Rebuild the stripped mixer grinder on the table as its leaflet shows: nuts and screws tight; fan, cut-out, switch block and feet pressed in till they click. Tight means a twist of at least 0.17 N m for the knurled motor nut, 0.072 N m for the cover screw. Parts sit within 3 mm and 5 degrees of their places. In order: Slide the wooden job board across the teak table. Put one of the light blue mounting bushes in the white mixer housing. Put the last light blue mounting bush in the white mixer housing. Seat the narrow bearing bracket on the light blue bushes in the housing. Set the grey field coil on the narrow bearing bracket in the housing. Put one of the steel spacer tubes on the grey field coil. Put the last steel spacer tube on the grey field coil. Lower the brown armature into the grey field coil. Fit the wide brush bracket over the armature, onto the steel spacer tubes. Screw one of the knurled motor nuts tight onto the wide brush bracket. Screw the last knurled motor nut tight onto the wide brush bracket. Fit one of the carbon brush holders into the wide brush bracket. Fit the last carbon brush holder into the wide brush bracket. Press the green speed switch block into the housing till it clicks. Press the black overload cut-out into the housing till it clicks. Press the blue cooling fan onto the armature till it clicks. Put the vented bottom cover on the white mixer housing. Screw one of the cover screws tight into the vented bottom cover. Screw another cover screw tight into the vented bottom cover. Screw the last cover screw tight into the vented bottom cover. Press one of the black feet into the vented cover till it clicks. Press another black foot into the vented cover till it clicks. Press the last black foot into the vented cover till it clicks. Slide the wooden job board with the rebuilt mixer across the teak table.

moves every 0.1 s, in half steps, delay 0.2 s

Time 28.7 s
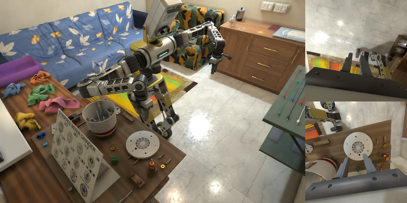C542 R482672415500600500573500432041e413634430 L606682531500600500432500427023e603626604

B447500499
B456500499
B468500500
B481500500
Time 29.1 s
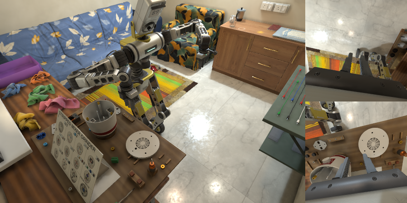C542 R461672435501600499573499432041e390634451 L585682551500600499432500427023e581626624

hold
hold
hold
hold
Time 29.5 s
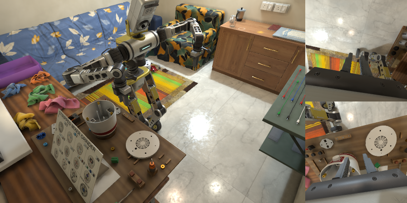C542 R455672440501600499573499432041e387634455 L580682555500600499432500427023e577626628

hold
hold
hold
R476500500
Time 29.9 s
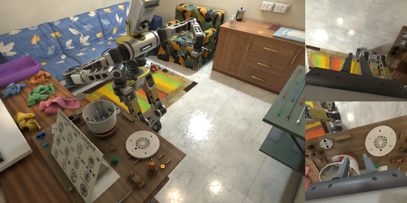C542 R456672439500600500573499432041e387634454 L581682555500600500432500427023e578626627

R446498499498500501500
R416496497497500502500
R398496497498500504500e443542573
R390498498498500504500e444528585
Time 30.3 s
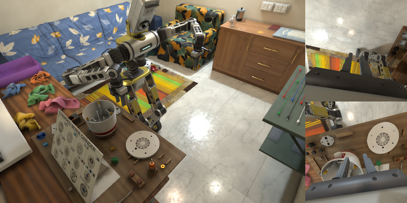C542 R448671439500600499573499432041e383637458 L581682555500600500432500427023e578626627

R388498499496500505500e445510593
R387496498496500505500e450492597
R387496498496500505500e459476596
R386498496e466460596
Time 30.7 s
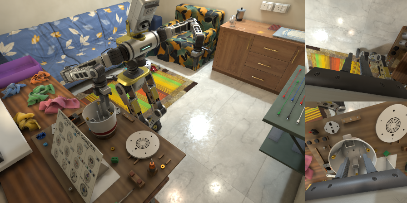C542 R425671439498600496573499432041e372643475 L581681555500600500432500427023e578626627

R387500495498500504500e472452594
R389504494498500504500e482448583
R389504494497500502500e493468568
R388506492497500502500
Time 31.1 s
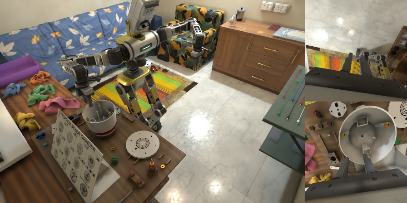C542 R401671438496600495573500432041e364636496 L581682555500600500432500427023e578626627

R389508491
R391510493
R391512493499500503500e498508518
R391516490498500504500
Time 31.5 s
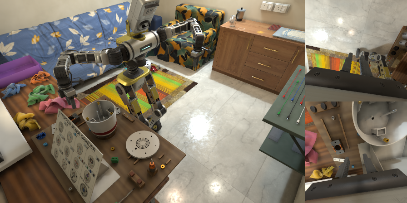C542 R374672436495600493573499432041e363631509 L581682555500600500432500427023e578626627

R393520486
R399532477498500504500
R409548466495500503503
R423564456495500506500e503524462
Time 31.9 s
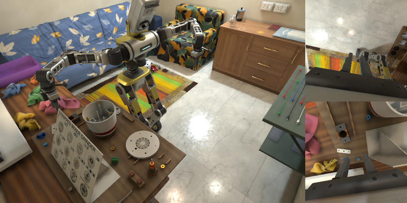C542 R354676434493599492573500432041e363632509 L581682555500600500432500427023e578626627

R438576448493500507500e505536455
R453584442491500508500
R464588440491500508500
R469590437491500508500
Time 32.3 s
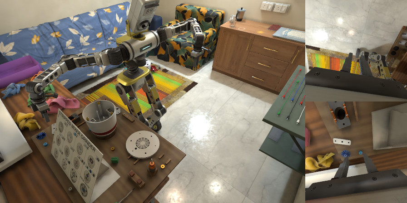C542 R338690425490599488573500432044e364637502 L581681555500600500432500427023e578626627

R471588437493500507500
R475578447493500507500e522538436
R482564456495500506500
R491548470495500503500
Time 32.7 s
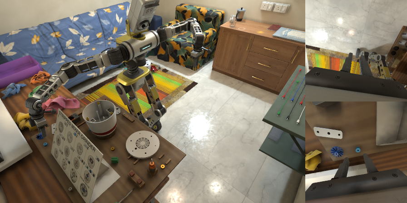C542 R329710412484597483573500431044e368645486 L581682555500600500432500427023e578626627

R498534482
R500518493
hold
hold
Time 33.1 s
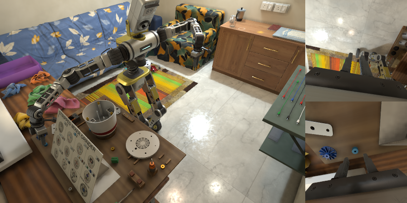C542 R328718408483597482573500431044e371649480 L581682555500600500432500427023e578626627

hold
R502514503
R503526508498498501500
R503532505
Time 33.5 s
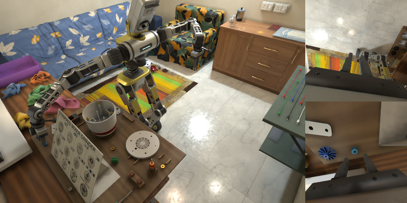C542 R328718408482597481573500431044e371649480 L581682555500600500432500427023e578626627

R501528502
R502520499
R500514500
hold
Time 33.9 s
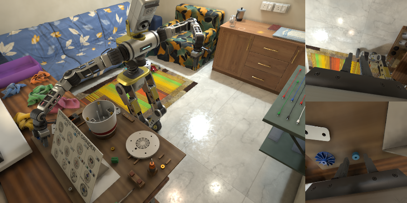C542 R328725409482596481573500432044e371652480 L581682555500600500432500427023e578626627

hold
hold
R500500500502502499460
R500500500502502499460
R500500500502500499461
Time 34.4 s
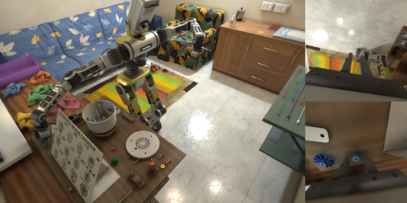C542 R328726409482596480573500432044e372652480 L581682555500600500432500427023e578626627

hold
hold
hold
hold
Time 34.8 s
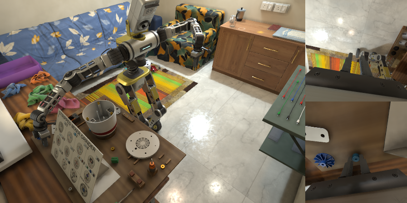C542 R328726409483597482573500432020e372652479 L581682555500600500432500427023e578626627

R500488500
R500474500
R500454500500496500500
R500434500500492500500
R500412500500490500500e484466523
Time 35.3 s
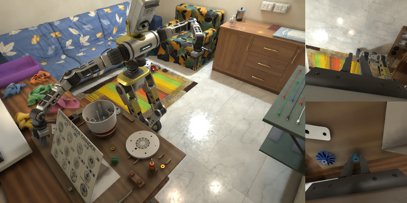C542 R328722409483597482573500432020e372651480 L581682555500600500432500427023e578626627

R502396499500488500500e486464522
R502390499500486500500e487460513
R500388500501484502500e491458508
R500388500500484500500e494458502
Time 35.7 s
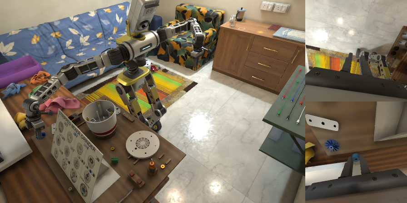C542 R329702408484597480579500438020e368644484 L581682555500600500432500427023e578626627

R502388499500486500500e498460497
R502390499500486500500e500462490
R504390499500484500500
R516394501500480500500
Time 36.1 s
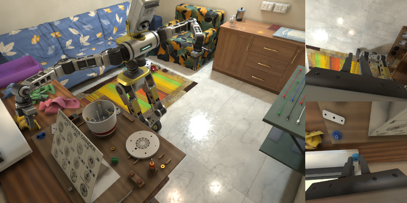C542 R329678408486597478585500447020e367635485 L581682555500600500432500427023e578626627

R533400506500476500500
R561418511500468500500
R585440517502460499500
R601466520502458499500e491512536
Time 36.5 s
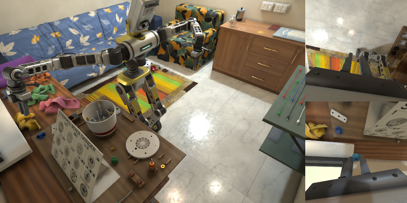C542 R334656409490597476592500461020e367626485 L581682555500600500432500427023e578625627

R610486522502458499500
R612498522501458497500e492508537
R613502524501458497500e493496536
R613504524501458497500
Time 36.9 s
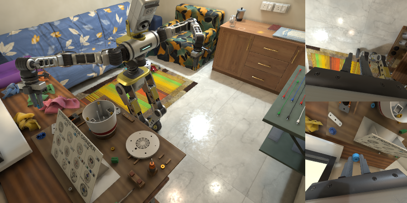C542 R356649413496597474600501491020e365626492 L581682555500600500432500427023e578626627

R615506523501458497500
R613512524502458499500
R612520522502458499500
R610534522501460497500e500522490
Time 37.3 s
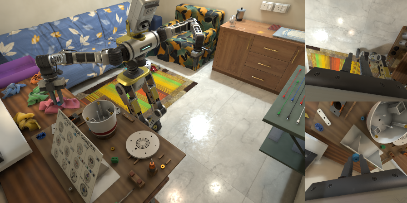C542 R379650418504597474598501521020e364626497 L581682555500600500432500427023e578626627

R605546522501460497500
R597558521501462497500
R590568518502466499500
R586574519502468499500
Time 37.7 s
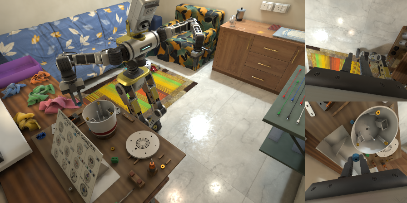C542 R402658423512597477587501549020e364630496 L581682555500600500432500427023e578626627

R580576518499470498500e504514481
R563570515499476498500
R543560509500482500500
R522548507500490500500
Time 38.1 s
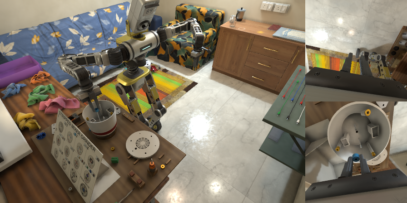C542 R421675427517597481573501569020e365632492 L581682555500600500432500427023e578626627

R507536503
R500520500
hold
hold
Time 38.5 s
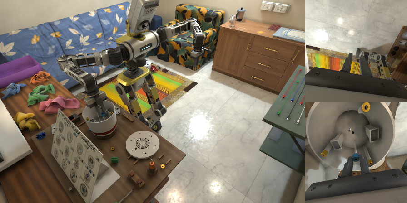C542 R424683428518597482569501572020e365632491 L581682555500600500432500427023e578626627

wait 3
R501504502502500499500
R501508502
R500510500
R500510500
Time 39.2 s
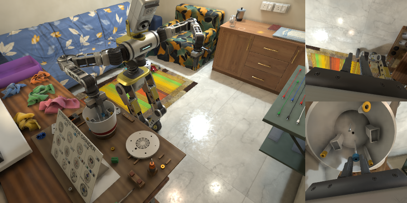C542 R424684428518597482570500572020e365632491 L581682555500600500432500427023e578626627

R498510501
R498510501
R500506500
hold
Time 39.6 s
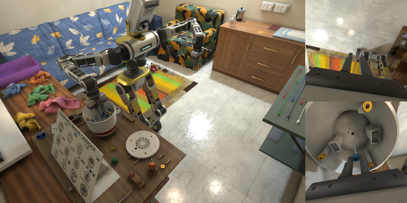C542 R424686428518597483569500572020e365632491 L581682555500600500432500427023e578626627

hold
hold
R501512502
R501524502e499506498
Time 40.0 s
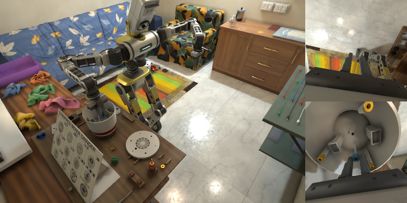C542 R424686428518597483569500572020e365632491 L581682555500600500432500427023e578626627

R500532500e499506498
R499534498e499504496
R498536501e499500498
R500534500e501500494
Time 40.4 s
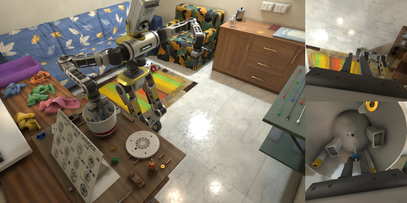C542 R424692428518597483569500572020e365632491 L581682555500600500432500427023e578626627

R500534500e500500493
R500536500e502502492
R500536500e502502492
R500532500e500502490
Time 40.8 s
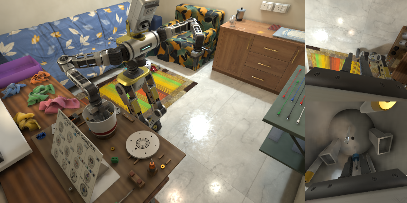C542 R424699428518597483569500572020e365633490 L581682555500600500432500427023e578626627

R500528500e502502492
R500522500e500502493
R499516503e499502496
R500510500e499500496
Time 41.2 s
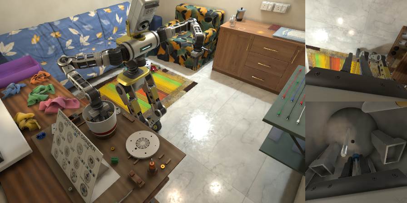C542 R424706428518597483570500572020e366633488 L581682555500600500432500427023e578626627

R500506500e499500496
R500502500500500500510e501502502
R500500500500500500508
hold
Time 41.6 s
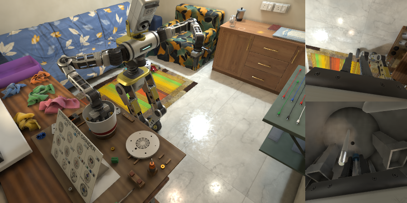C542 R424708428518597483569500572020e366633488 L581682555500600500432500427023e578626627

hold
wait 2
R500474500
R500446500
R500432500
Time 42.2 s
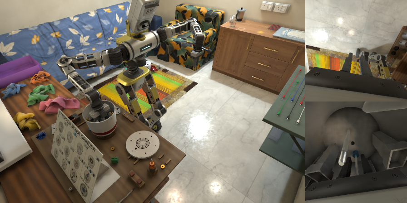C542 R424708428518597483569500572028e366633488 L581682555500600500432500427023e578626627

R498430501e496500512
R494422502503508501500e495504511
R488416503507518500503e497500507
R475438510514538500500e497494507 Le499496498
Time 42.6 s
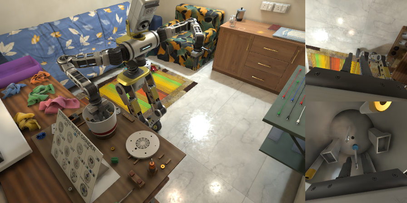C542 R424693429518597483570500571028e365632492 L581682555500600500432500427023e578626627

R463468513520554501500e497492509
R455484516523562501500 Le500504500
R457484515522564500503
R456486518522564500500
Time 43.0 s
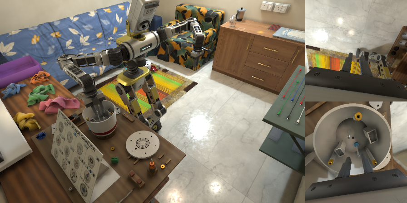C542 R419682431514598488585494552031e365632493 L581682555500600500432500427023e578625627

R458486517524562500500
R457486515524562500500
R456488518523562501503
R453488520522562500500e498488518
